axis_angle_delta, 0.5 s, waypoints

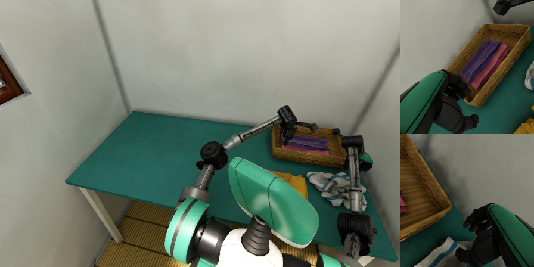R 755 -311 892, 0 0 -100, 64 -77 0, 40, tips 15 19 125, 21 74 125, 4 74 125, -13 75 122, -27 77 109. L 683 -8 1004, 0 0 -100, -99 14 0, 39, tips 15 -20 124, 21 -74 125, 4 -74 125, -12 -75 122, -28 -77 109. Base. Camera -153 1 1651, 68 39 -62, 47 -88 -4

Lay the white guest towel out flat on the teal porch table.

right position: -0.5 0.5 -6.2; rotation: -0.09 0.12 -0.99 3.6; gripper: 4.5; thumb: 0.0 -0.3 0.0; index: 0.0 0.3 0.0; middle: 0.0 0.3 0.0; ring: 0.0 0.3 0.0; little: 0.0 0.3 0.0
left position: 0.0 0.0 0.0; thumb: 0.0 -0.1 0.0; index: 0.0 0.0 0.0; middle: 0.0 0.0 0.0; ring: 0.0 0.1 0.0; little: 0.0 0.0 0.0
base: 0.0 0.0 0.0
